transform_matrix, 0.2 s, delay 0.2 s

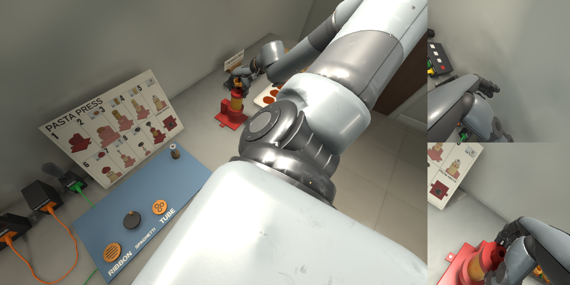R 349 -632 183, 1 1 -100, 98 -20 1, 52, tips 17 9 123, 26 78 124, 6 78 125, -13 42 57. L 474 282 495, 50 -87 4, -82 -45 36, 96, tips 17 13 122, 29 -106 123, 6 -107 125, -18 -107 121. Base. Head -56 55. Camera 90 -59 681, 32 -47 -82, -83 -56 0
right matrix: 0.204 0.979 0.013 0.349 0.979 -0.204 0.006 -0.632 0.008 0.011 -1.000 0.183; gripper: 0.052; thumb: 0.017 0.009 0.123; index: 0.026 0.078 0.124; middle: 0.006 0.078 0.125; ring: -0.013 0.042 0.057
left matrix: 0.295 -0.817 0.495 0.474 0.209 -0.451 -0.868 0.282 0.932 0.360 0.038 0.495; gripper: 0.096; thumb: 0.017 0.013 0.122; index: 0.029 -0.106 0.123; middle: 0.006 -0.107 0.125; ring: -0.018 -0.107 0.121
base: 0.000 0.000 0.000
head: -0.978 0.964

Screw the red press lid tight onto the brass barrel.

right matrix: 0.224 0.974 0.005 0.349 0.974 -0.224 -0.002 -0.630 0.000 0.005 -1.000 0.182; gripper: 0.037; thumb: 0.018 0.020 0.123; index: 0.027 0.074 0.125; middle: 0.006 0.072 0.123; ring: -0.013 0.043 0.056
left matrix: 0.295 -0.817 0.495 0.475 0.209 -0.451 -0.868 0.281 0.932 0.360 0.038 0.495
head: -0.976 0.963
